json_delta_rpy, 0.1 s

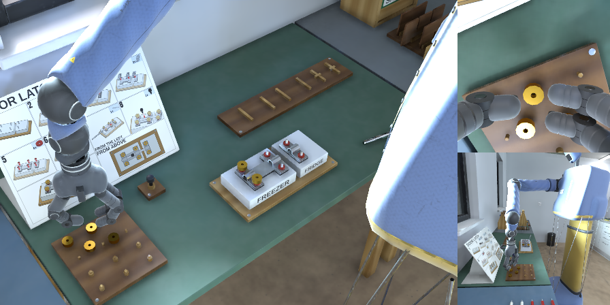R 744 198 47, 0 1 -100, -72 -70 0, 24, tips 0 -24 159, 15 23 160, -15 23 160. Base. Camera 48 766 1111, 36 -61 -71, -86 -52 1

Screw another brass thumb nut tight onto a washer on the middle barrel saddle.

{"arm": {"position": {"x": -0.2, "y": -0.3, "z": -1.1}, "rotation": {"roll": -0.2, "pitch": -0.1, "yaw": -0.7}}}
